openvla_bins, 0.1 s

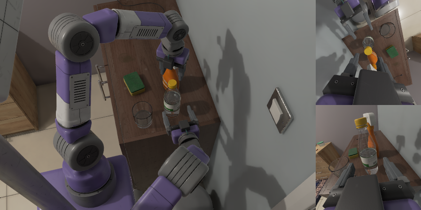R 72 30 1246, -24 -69 68, 97 -23 11, 86. L 50 -111 1138, 3 50 86, -92 -33 22, 55. Camera 1204, -2 -50 -86

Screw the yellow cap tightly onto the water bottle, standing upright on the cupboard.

done
